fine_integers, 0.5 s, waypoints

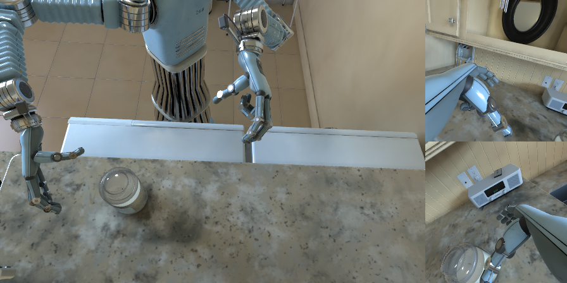R 328 -622 179, 69 55 -47, 40 -83 -39, 108, tips 16 9 119, 25 170 118, 7 170 118, -12 171 113, -29 167 91. L 523 -241 311, -11 -77 -62, -97 21 -9, 108, tips 16 -23 126, 26 -155 127, 7 -155 127, -10 -63 72, -21 -61 63. Camera 702 -520 862, -27 33 -90, 69 72 5
32849,-62237,17901,-22869,-2520,-11699,10800,1582,923,11909,2510,17017,11767,668,17009,11759,-1150,17113,11333,-2867,16723,9069,52299,-24067,31074,14586,-18808,7989,10800,1606,-2266,12633,2585,-15521,12734,653,-15511,12730,-978,-6266,7239,-2091,-6066,6318

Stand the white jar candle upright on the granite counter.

31377,-57250,10615,-23318,-3868,-17596,10800,1593,931,11916,2498,16939,11842,661,16993,11778,-1148,17083,11323,-2869,16750,9035,49053,-35191,29519,13860,-20572,8015,10800,1609,-2288,12635,2592,-15525,12730,653,-15508,12731,-1001,-6271,7208,-2015,-6068,6306
